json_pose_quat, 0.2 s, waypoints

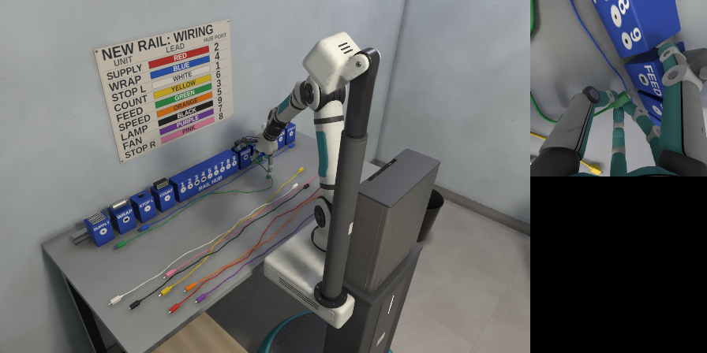R 597 -198 68, 43 5 -90, 14 -99 1, 13, tips 0 -15 146, 89 -29 146, 8 11 146, -8 11 145, -89 -29 145. Base. Camera -408 812 969, 57 -60 -57, -72 -69 1
{"arm": {"position": [0.597, -0.198, 0.068], "rotation": [0.010, -0.973, -0.071, -0.220], "gripper": 0.013, "thumb": [0.000, -0.015, 0.146], "index": [0.089, -0.029, 0.146], "middle": [0.008, 0.011, 0.146], "ring": [-0.008, 0.011, 0.145], "little": [-0.089, -0.029, 0.145]}, "base": [0.000, 0.000, 0.000]}

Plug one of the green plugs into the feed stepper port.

{"arm": {"position": [0.600, -0.198, 0.068], "gripper": 0.000, "thumb": [0.000, -0.008, 0.143], "index": [0.089, -0.029, 0.145], "middle": [0.008, 0.007, 0.145], "ring": [-0.008, 0.007, 0.144]}}
